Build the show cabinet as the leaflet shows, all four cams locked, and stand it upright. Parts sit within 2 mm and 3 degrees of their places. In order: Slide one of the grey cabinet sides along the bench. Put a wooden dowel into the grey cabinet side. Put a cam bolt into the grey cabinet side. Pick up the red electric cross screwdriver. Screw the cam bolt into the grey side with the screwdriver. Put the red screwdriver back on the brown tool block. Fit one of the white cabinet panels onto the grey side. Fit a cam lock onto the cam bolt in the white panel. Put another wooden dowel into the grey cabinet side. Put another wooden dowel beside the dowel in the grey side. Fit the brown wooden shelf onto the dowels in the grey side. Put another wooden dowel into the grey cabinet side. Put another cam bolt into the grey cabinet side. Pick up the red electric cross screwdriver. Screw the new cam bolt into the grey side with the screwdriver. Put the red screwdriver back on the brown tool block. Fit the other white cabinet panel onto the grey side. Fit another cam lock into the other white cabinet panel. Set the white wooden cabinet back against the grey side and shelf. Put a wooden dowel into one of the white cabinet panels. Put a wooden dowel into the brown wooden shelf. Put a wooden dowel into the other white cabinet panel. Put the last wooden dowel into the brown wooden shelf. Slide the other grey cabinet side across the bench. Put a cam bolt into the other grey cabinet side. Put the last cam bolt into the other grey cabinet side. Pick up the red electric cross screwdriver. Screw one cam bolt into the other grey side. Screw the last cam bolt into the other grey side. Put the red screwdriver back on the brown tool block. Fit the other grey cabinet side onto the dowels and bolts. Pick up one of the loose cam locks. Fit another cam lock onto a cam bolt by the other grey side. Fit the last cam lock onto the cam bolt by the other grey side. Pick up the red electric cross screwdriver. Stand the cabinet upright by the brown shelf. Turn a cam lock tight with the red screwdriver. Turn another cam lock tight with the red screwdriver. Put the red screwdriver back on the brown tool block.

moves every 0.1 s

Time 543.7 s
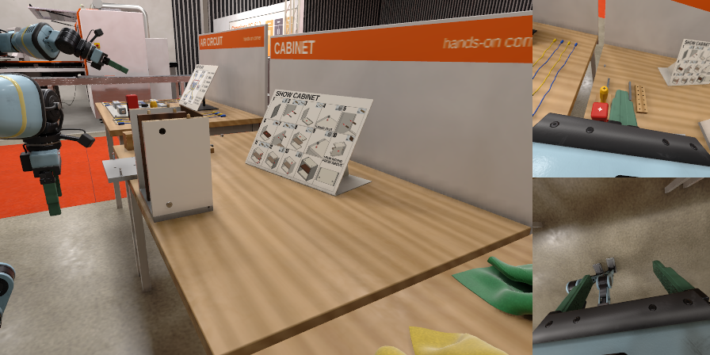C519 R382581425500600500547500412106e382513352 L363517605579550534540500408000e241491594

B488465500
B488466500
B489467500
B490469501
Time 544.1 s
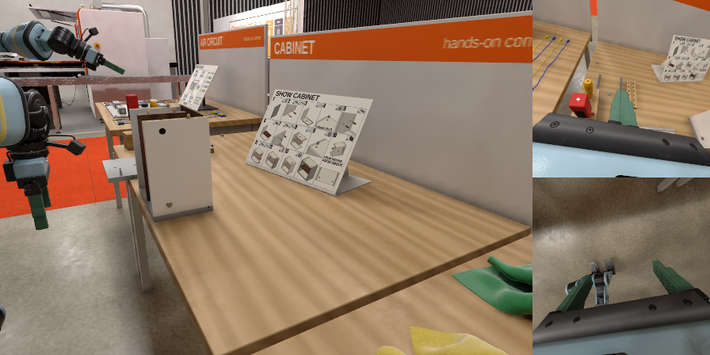C519 R384581410500600500547500412106e384513336 L365517590579550534540500408000e244491579

B490470501
B490472500
B491475500
B492477500
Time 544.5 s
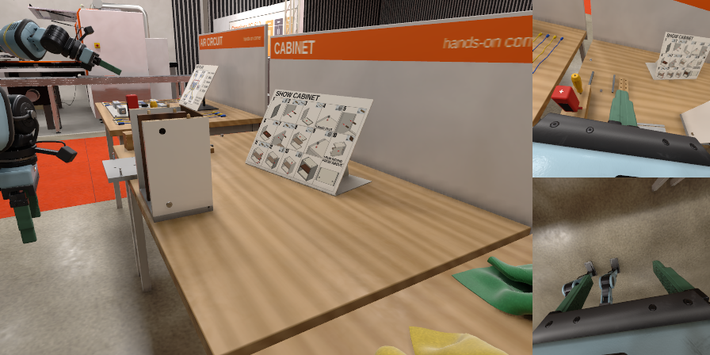C519 R386581398500600500548500412106e386513324 L367517578579550535540500408000e246491566

B493479500
B494481500
B494483500
B495485500
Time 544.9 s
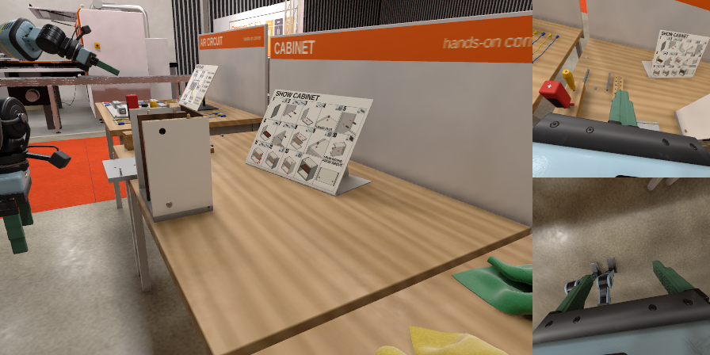C519 R388581390500600500548500412106e388513315 L368517570579550534540500408000e247491557

B496488500
B497491500
B498494500
B499496500
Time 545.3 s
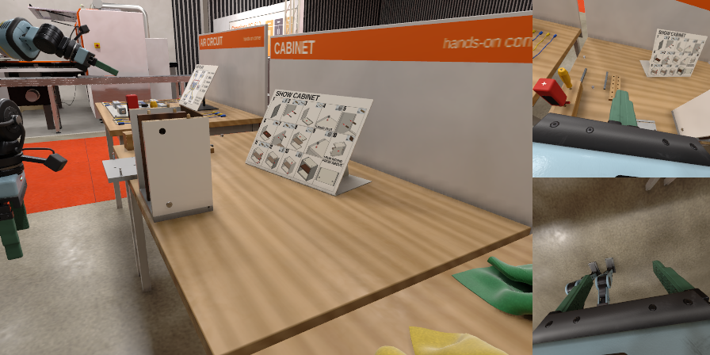C519 R388581386500600500548500412106e389513311 L369517566579550535540500408000e248491553

hold
hold
hold
L499500499503502502540
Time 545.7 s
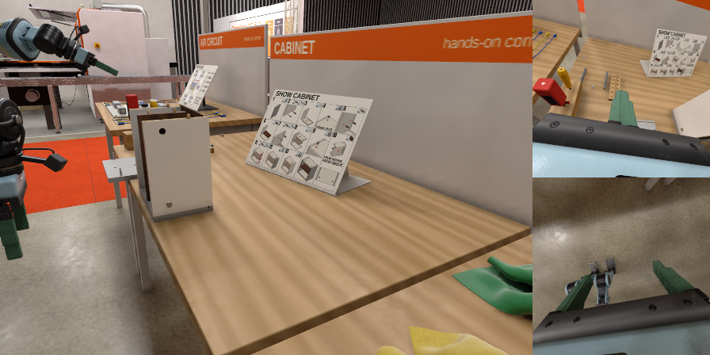C519 R388581386500600500548500412106e389513310 L369517566579550534539501408000e248491552

L499500496508504505540
L499499493515507509540
L498499491521511513530
L498499490525513515500
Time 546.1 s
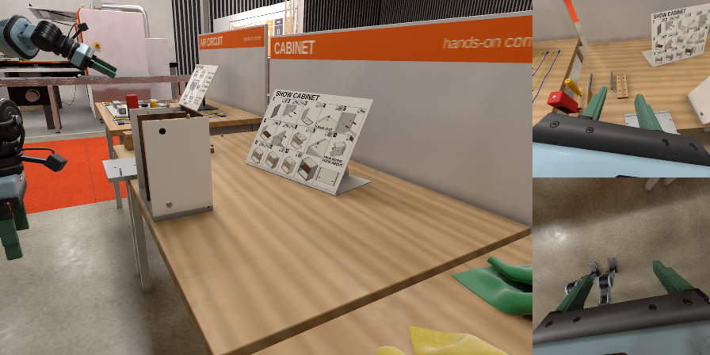C519 R388581386500600500548500412106e389513310 L368517563577553537528524407049e249490553

L498501489526513516500
L498505489526513517500
L498509489525514517500e507494502
L497512489525515516500e507495500
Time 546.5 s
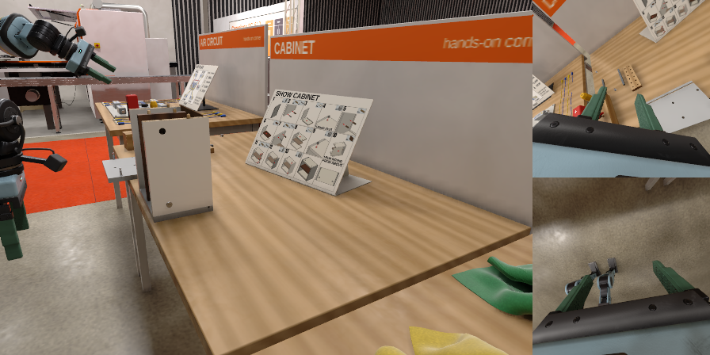C519 R388581386500600500548500412106e389514310 L367519558571556543495564424051e253488553

L497514489525515516500e507496501
L498516489525515517500
L498517489525515517500
L498518489524516517500
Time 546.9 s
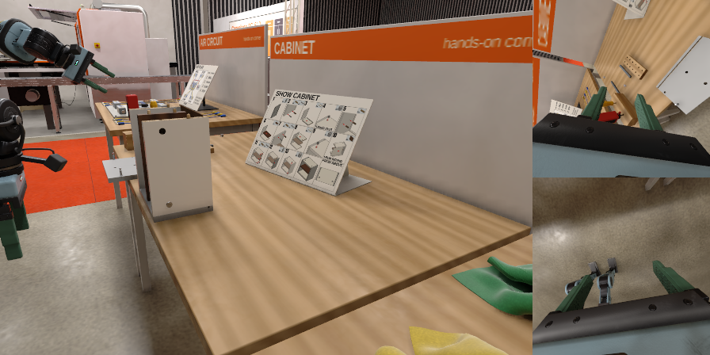C519 R388581386500600500548500412106e389513310 L366526553567557548462582457051e256487553

L498519489524516517500
L498518489524516517500
L498518488524516517500
L498519488524517516500e512497500
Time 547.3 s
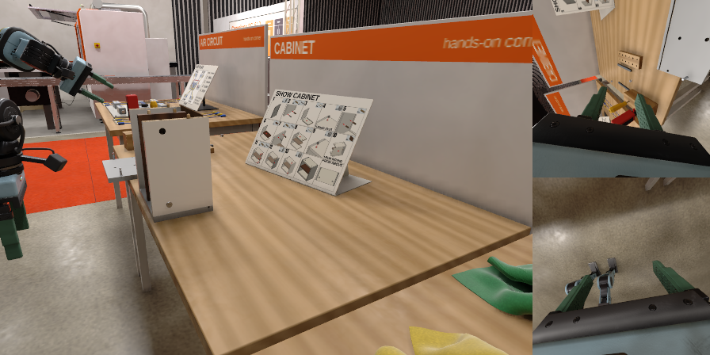C519 R388581386500600500548500412106e389513310 L365534548565556552435576499051e261488554

L499519488524517516500
L499518489523517517500
L498519488523516517500
L498519488524517516500
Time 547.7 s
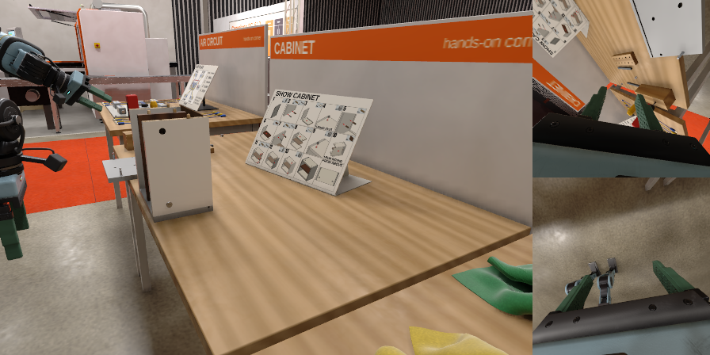C519 R388581386500600500548500412106e389513310 L365542543564554555424551540051e268487554

L498519488524517516500e515506499
L499519488524517516500e513511500
L499519488524517516500e514512499
L499519488524517516500e513513499
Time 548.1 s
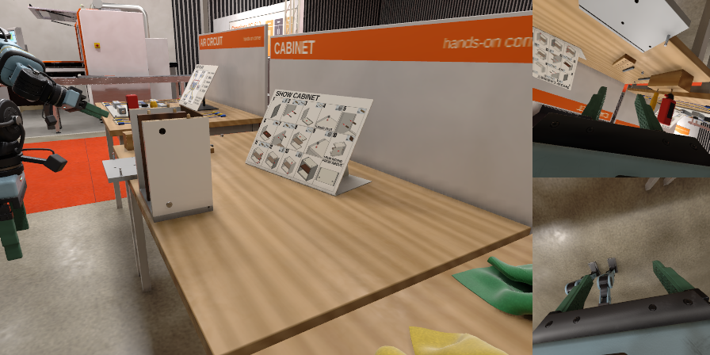C519 R388581386500600500548500412106e389514310 L364550538566550556431512571051e274491554

L499518487524517516500e512513499
L498519487524516516500e512517498
L499519487525517515500e510519498
L499520487525517515500e509519498
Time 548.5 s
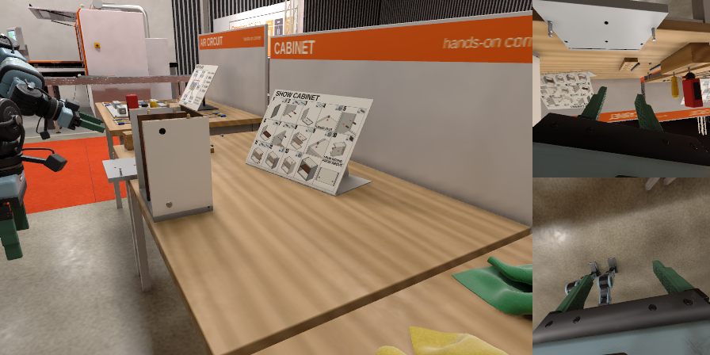C519 R388581386500600500548500412106e389513310 L364559532569545556453469583051e279498553

L499521487525517515500e509519497
L499521487525517514500e508520496
L499523486525517514500e508521496
L499524486526517513500e507522495
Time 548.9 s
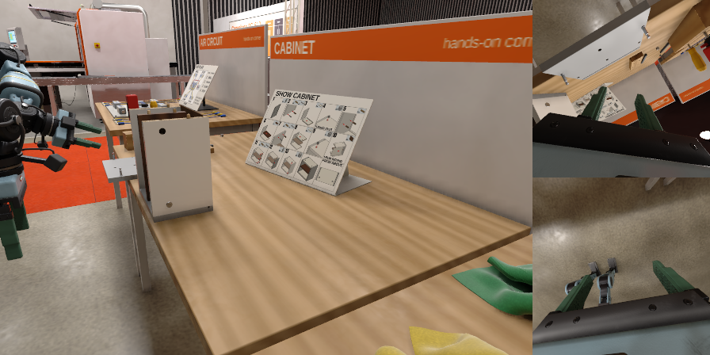C519 R388581386500600500548500412106e389513310 L363567527573541554480437575051e283506551

L499526486526517513500e506524494
L499531485526516512500e504529493
L499537485527516512500e507531490
L500540486526516511500e509530488
